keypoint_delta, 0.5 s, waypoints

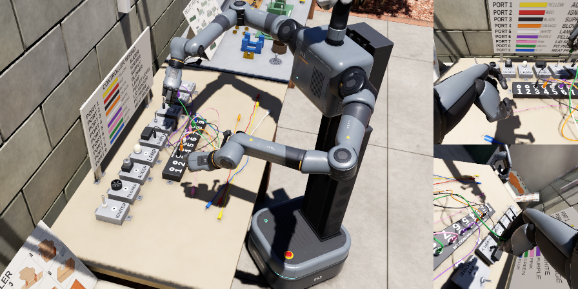R -155 1155 1567, -21 98 -2, -12 -5 -99, 2, tips 16 32 125, 24 49 125, 6 53 126, -14 43 56. L -35 1197 1244, -2 81 58, 100 -1 5, 10, tips 18 -28 107, 26 -64 109, 6 -44 75, -13 -40 66. Base. Camera 1361, 2 66 75, 100 -3 0

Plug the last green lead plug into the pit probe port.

R446541559526504488528504497t503523492i499490496m500488494r500500500 L499532517497536431498536423t500500500i500500500m500500500r500500500 B500500500
